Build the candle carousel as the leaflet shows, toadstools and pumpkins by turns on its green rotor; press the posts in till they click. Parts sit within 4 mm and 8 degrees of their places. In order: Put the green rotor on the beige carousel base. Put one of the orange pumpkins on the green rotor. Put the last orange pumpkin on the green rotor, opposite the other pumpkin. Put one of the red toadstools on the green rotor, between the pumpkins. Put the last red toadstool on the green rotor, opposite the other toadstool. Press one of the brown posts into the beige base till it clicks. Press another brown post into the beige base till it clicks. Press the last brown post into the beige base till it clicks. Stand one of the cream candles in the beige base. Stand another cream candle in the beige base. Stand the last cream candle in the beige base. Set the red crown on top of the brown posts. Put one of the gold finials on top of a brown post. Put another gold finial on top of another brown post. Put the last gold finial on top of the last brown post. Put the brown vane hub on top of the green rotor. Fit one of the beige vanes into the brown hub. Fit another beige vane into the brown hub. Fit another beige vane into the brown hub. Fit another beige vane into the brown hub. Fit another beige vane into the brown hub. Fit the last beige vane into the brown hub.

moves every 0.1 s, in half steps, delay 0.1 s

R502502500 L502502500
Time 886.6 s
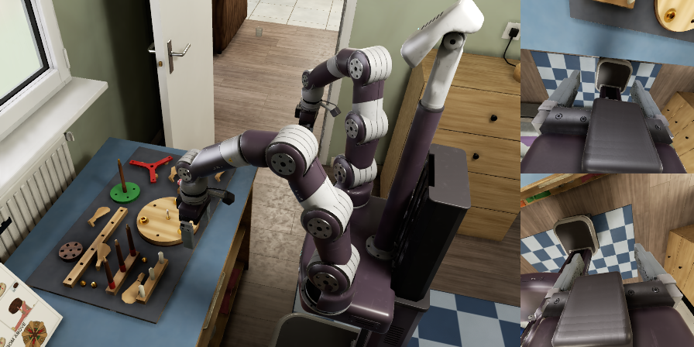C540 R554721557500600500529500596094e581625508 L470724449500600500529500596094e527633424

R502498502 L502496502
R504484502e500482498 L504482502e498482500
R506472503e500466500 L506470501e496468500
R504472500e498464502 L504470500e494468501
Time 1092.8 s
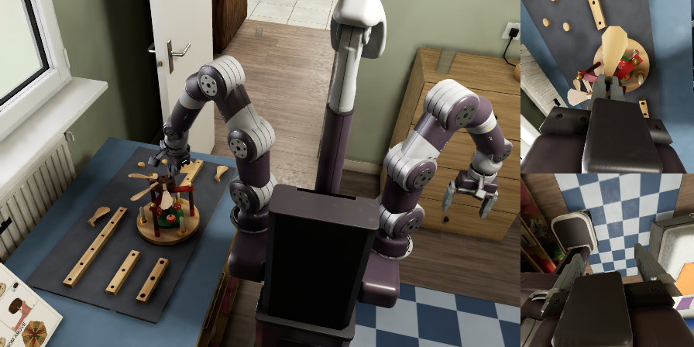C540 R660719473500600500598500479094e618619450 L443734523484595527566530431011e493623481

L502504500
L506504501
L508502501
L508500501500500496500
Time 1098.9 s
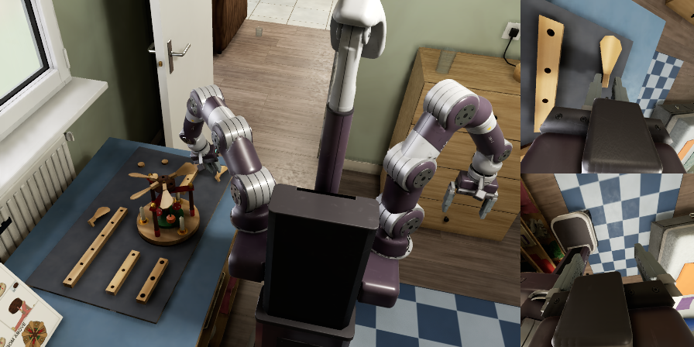C540 R660719473500600500598500479094e618619450 L473778579535591523594468484022e478668528

L510528497
L510524497
L508512497
L504504496
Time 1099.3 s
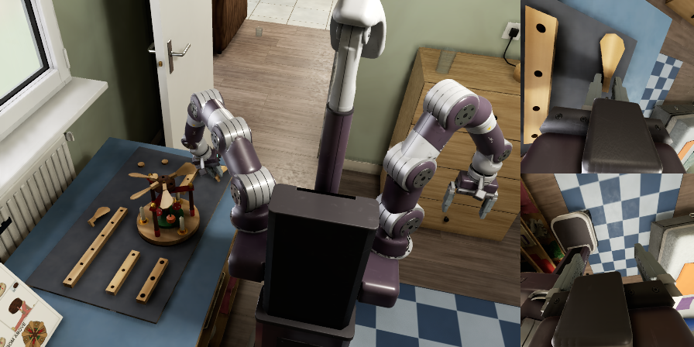C540 R660719473500600500598500479094e618619450 L475783579535591523593467485022e478672529

hold
hold
L504500498500500500478
hold
hold
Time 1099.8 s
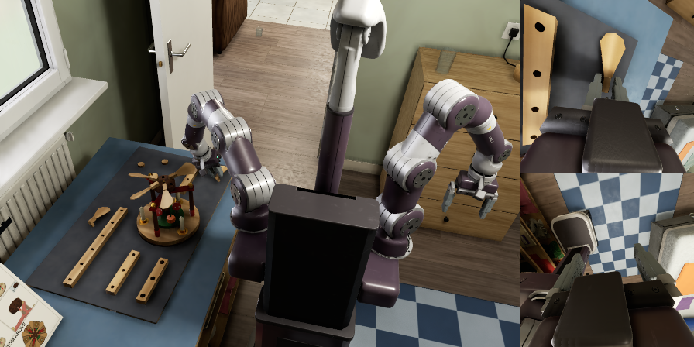C540 R660719473500600500598500479094e618619450 L475783579535591523593467485013e478673530

hold
L502500498
L502488498
L502470500
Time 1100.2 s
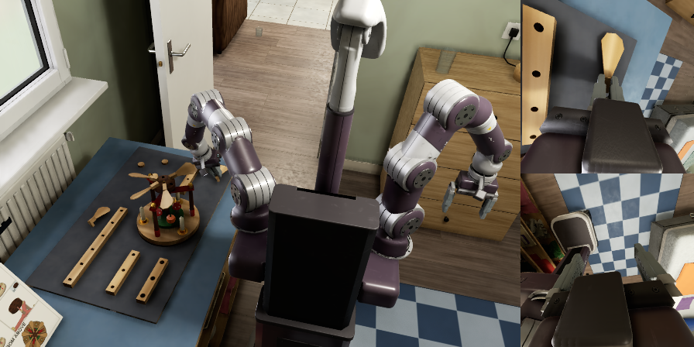C540 R660719473500600500598500479094e618619450 L475783579536591523593467485011e478672530

L504446504500498500500
L503428510500494500500
L493418505500492502500
L481416492498490502500
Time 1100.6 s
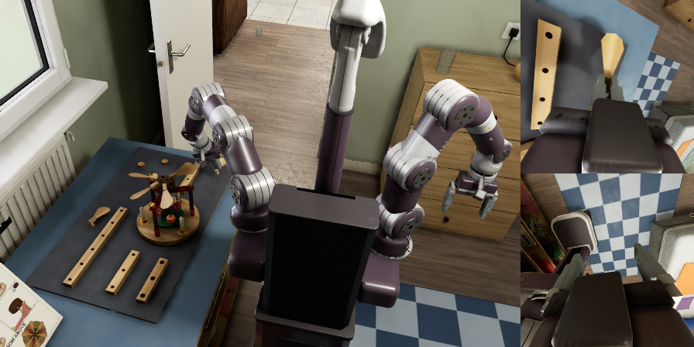C540 R660719473500600500598500479094e618619450 L474772581534591524594468487011e480664527

L465418472496488502500
L451420452496486502500
L441426435498484502500
L436434425496482502500
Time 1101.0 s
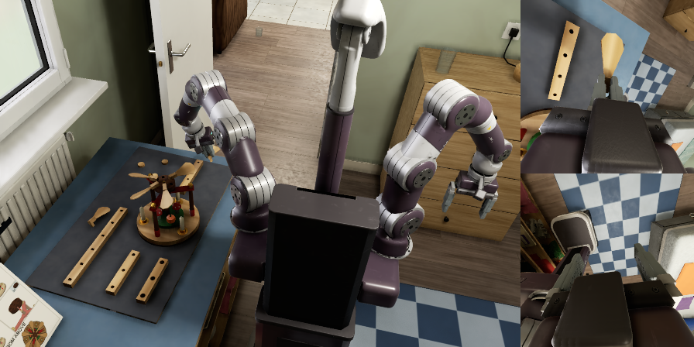C540 R660719473500600500598500479094e618619450 L466754576530592526595470497011e480650518

L434442420496482504500
L435448416496482504500
L435454412498482504500
L435458410498482504500
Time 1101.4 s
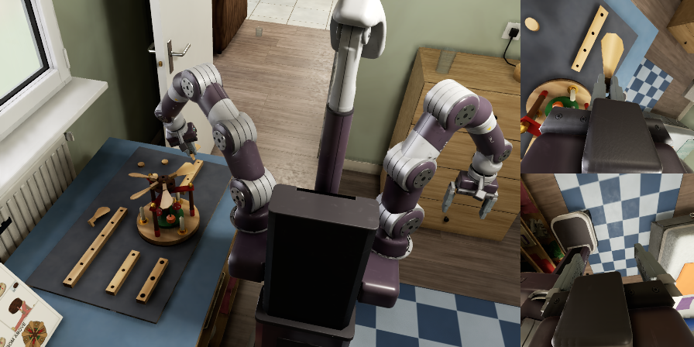C540 R660719473500600500598500479094e618619450 L452741559525593528595471511011e478639504

L440462409498484502500
L444466409498486502500
L455476417498488502500
L465486430498490502500
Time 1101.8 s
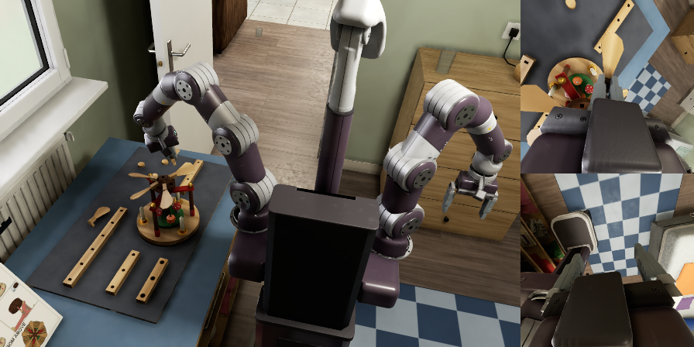C540 R660719473500600500598500479094e618619450 L438733539520593531594473523011e476632490

L480498447498494502500
L490508463
L498510480
hold
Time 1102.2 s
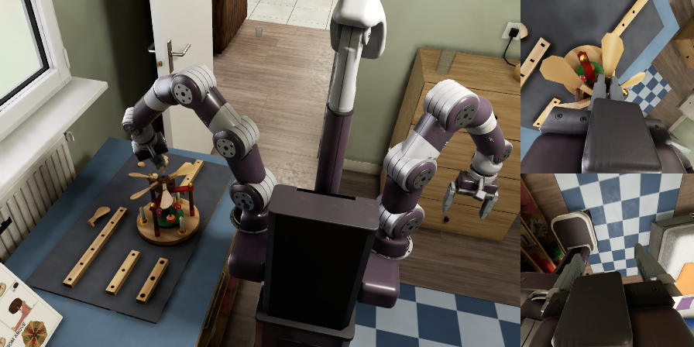C540 R660719472500600500598500479094e618619450 L432731527517594531593474527011e475631484

L504502498
L504500498
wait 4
L504500500
hold
L504500500
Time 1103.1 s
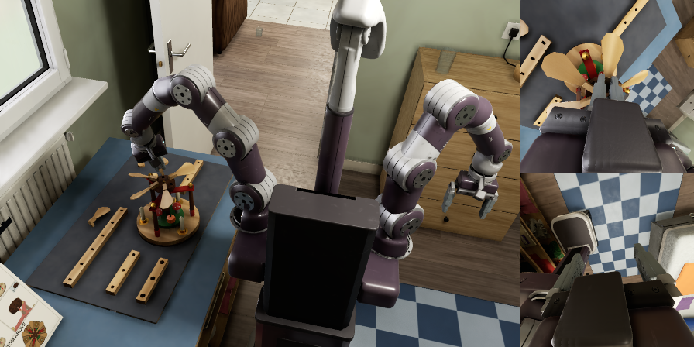C540 R660719473500600500598500479094e618619450 L432732526517594531593474527011e475631484

hold
L504500500
hold
L504502500
L504506500500500502500
L504510500
L504512500502500504500
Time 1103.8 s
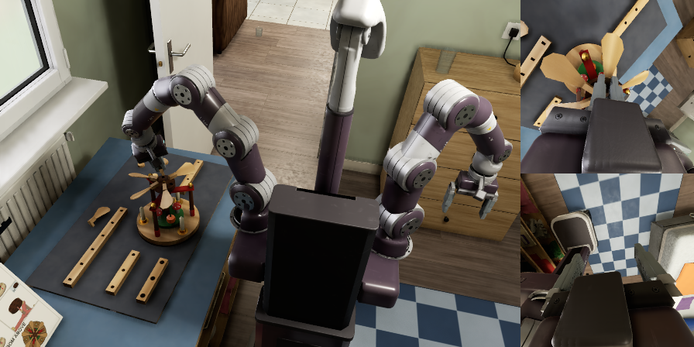C540 R660719473500600500598500479094e618619450 L432733527517594530593475527011e475631484

L504510498
L504506498
L502504500
L500504502
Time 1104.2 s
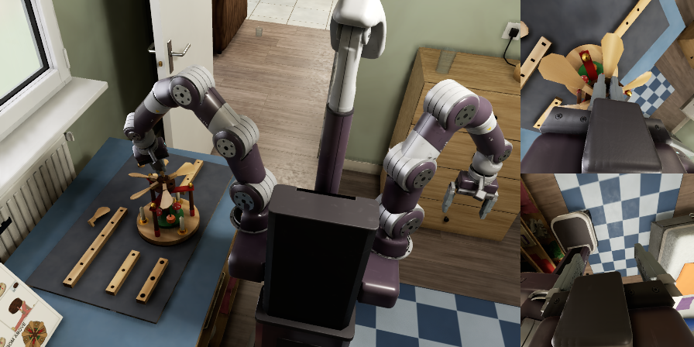C540 R660719473500600500598500479094e618619450 L432735527515594531593476527011e475632484

L500502502500500502500
L500500500501498506500
L502500500507500513500
L506502501510500519500
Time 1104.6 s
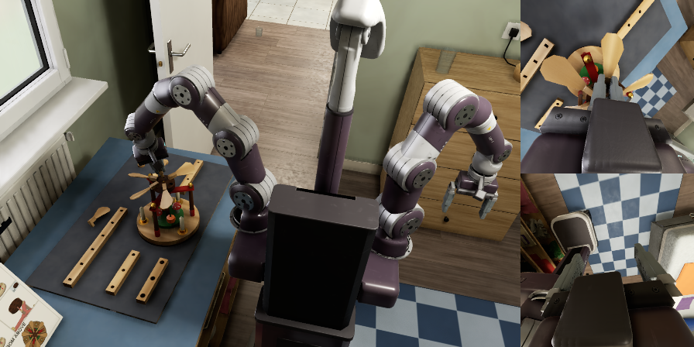C540 R660719473500600500598500479094e618619450 L431735527512594532594479527011e475632485

L508502499512500523500
L508502497510500523500e490506503
L508504497508500521500e487508507
L508506499506500519500e485514508
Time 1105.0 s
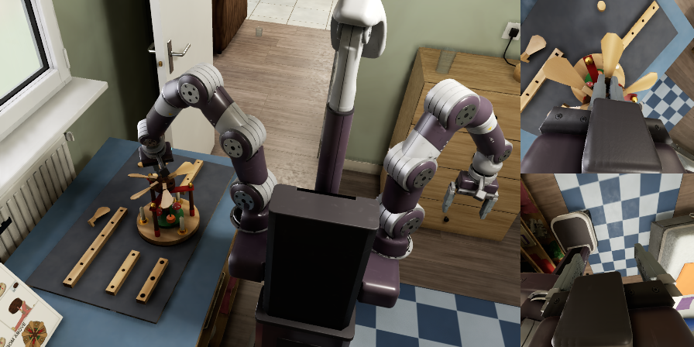C540 R660719472500600500598500479094e618619450 L432736527497592539596493526011e480629482

L508508499502500516500e479518508
L506510499501502512500e474518513
L506510499
L506510499500500502500
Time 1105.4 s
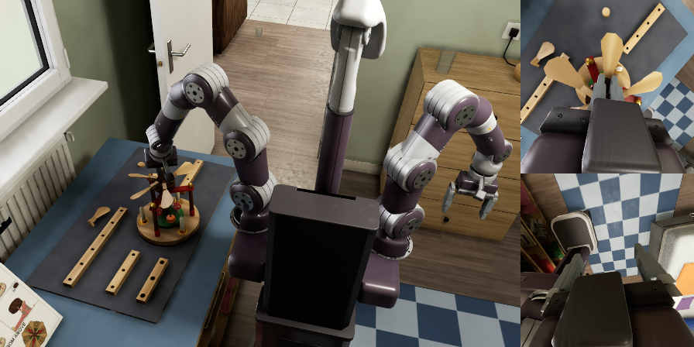C540 R660719473500600500598500479094e618619450 L433738527487591540597502525011e483629482

L504508498
hold
R502504498 L504502498
hold
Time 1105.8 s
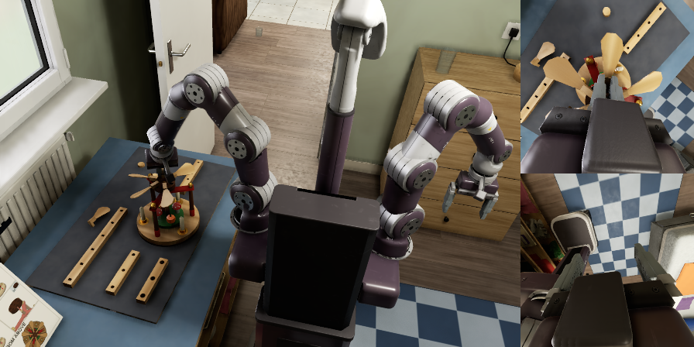C540 R660719472500600500598500479094e618619450 L433738527487591540597503525011e483629482

hold
hold
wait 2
L504502500500500500510
L504502500500500500504
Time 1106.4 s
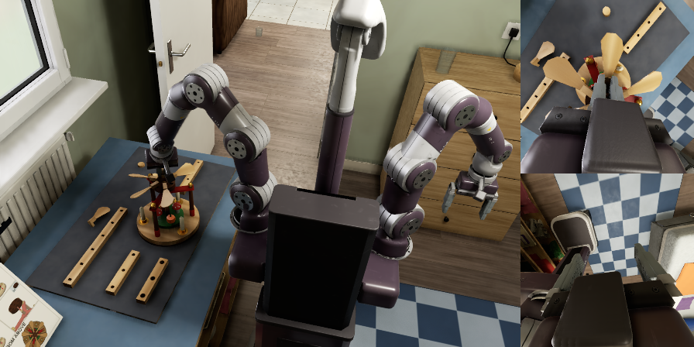C540 R660719472500600500598500479094e618619450 L433738526487591540597503525011e483629482

hold
hold
hold
hold
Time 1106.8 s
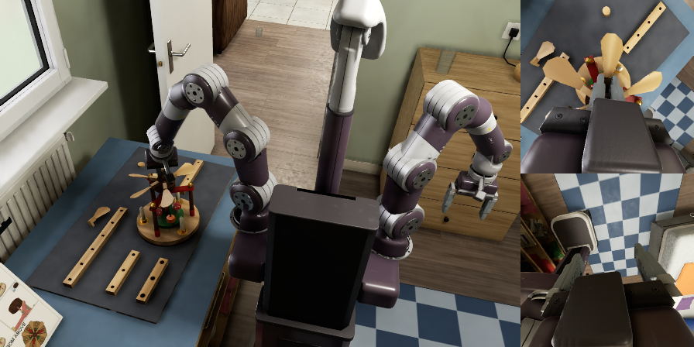C540 R660719472500600500598500479094e618619450 L433738527487591540597503525015e483629482

L504492498
L504472498
L498460498
L489460493
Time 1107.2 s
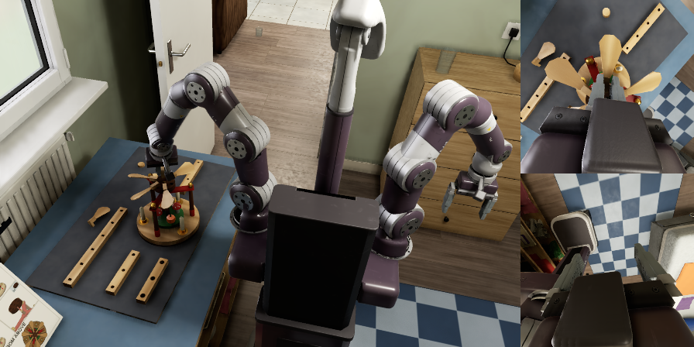C540 R660719472500600500598500479094e618619450 L433735527487591540597503525015e485627481

L471468489496506502500
L446480482489512505500
L422492475485516508500
L402502473479522510500
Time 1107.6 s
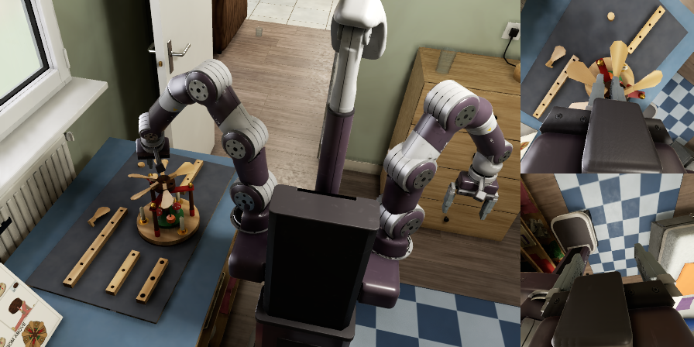C540 R660719472500600500598500479094e618619450 L426728524487592537598505521015e484626479

L392514472475526509500
L392532472473528511500
L400552473473530511500
L412570476473530509500
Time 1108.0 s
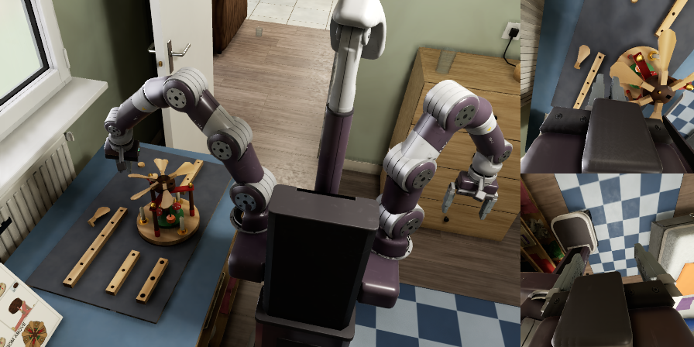C540 R660719472500600500598500479094e618619450 L403731518488596523599513500015e469634483

L424584482473530507500
L433596485475528507500
L445606486479524506500
L453610489485518504500
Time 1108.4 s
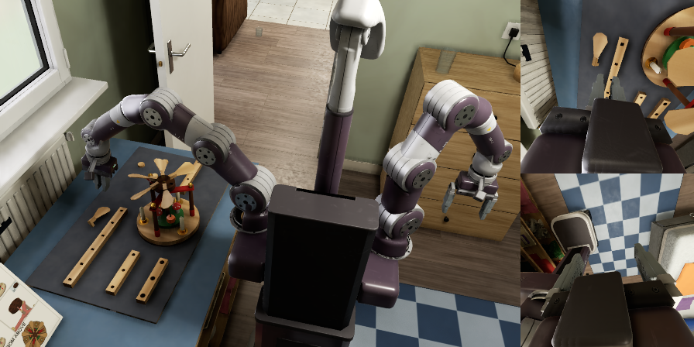C540 R660719472500600500598500479094e618620450 L384748513488599506596514475015e452652488

L463604492492510503500
L472592495
L482574496
L492552497
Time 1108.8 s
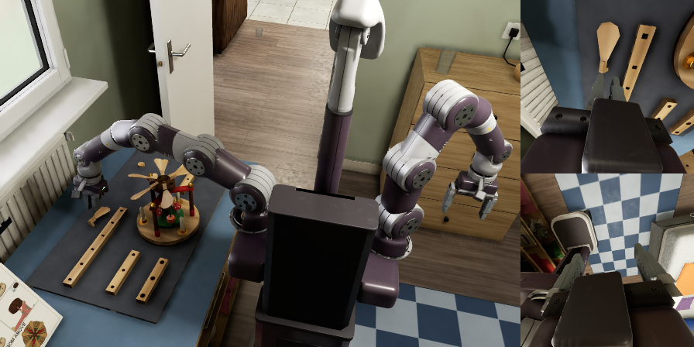C540 R660719472500600500598500479094e618620450 L374770511488599499593511466015e442674491

L502532498
hold
L508502499
hold
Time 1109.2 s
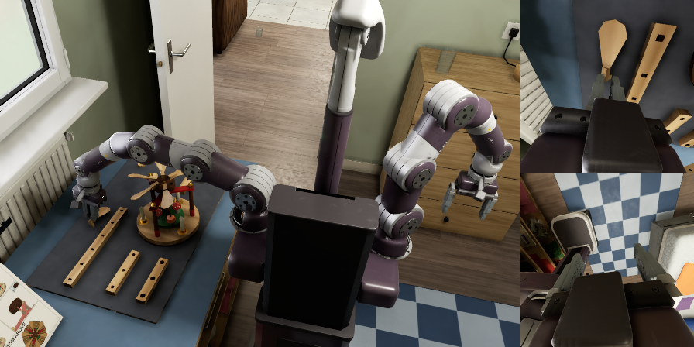C540 R660719472500600500598500479094e618620450 L372778511487599500593512466015e440681491

hold
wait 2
L508498497500502500513
hold
hold
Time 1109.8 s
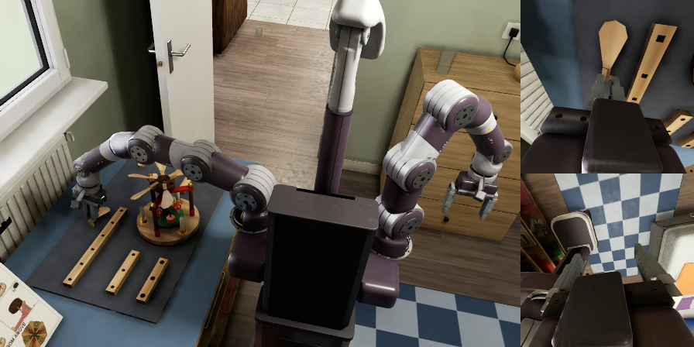C540 R660719472500600500598500479094e618620450 L372778511487599500593512465017e440681491

hold
L508506497500500502500
L506518497498500504500
L506524497498500504500
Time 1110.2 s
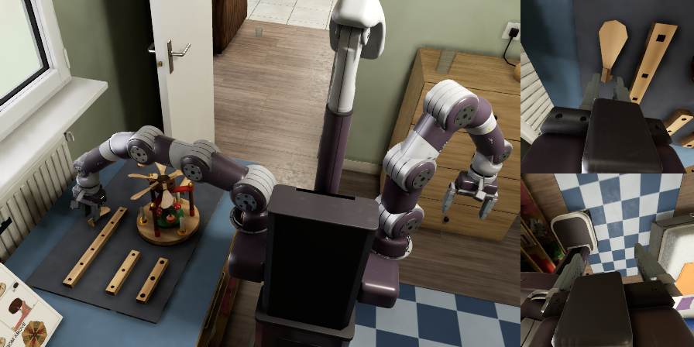C540 R660719472500600500598500479094e618620450 L372779511486599500593513465028e440682491

L506520499
L506512497
L508504497
hold
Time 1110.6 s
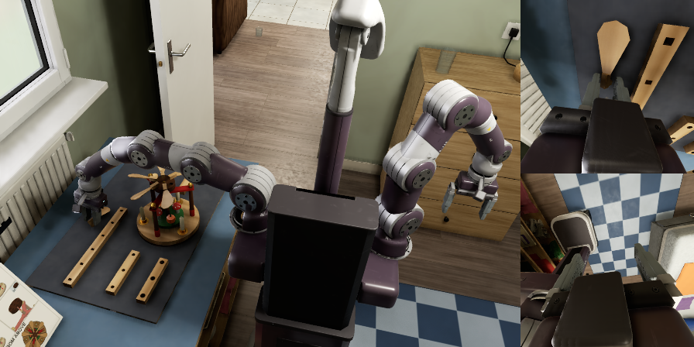C540 R660719472500600500598500479094e618620450 L371783511485599499593513465028e439686492

hold
hold
L509498495500500502472
hold
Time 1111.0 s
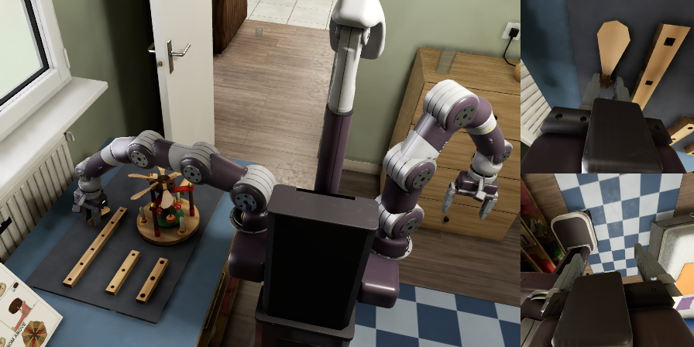C540 R660719472500600500598500479094e618620450 L371784511485599499593514465028e439686492

L511498495500500500500
R504502500
L504492500
L508476499
